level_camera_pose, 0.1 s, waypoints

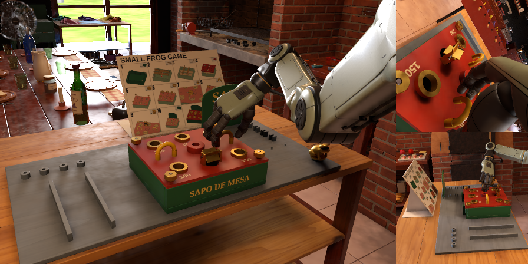R 94 404 922, -20 93 30, -86 -2 -50, 69, tips 19 12 149, 31 100 150, 8 101 150, -14 48 76. Base. Camera 522, 1 39 92, 100 -3 0
R523601480480593530414498450069t500500500i500500500m500500500r500500500 B500500500

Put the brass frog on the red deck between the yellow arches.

R523598480481594530414499450070i500501500m501500500r500501504
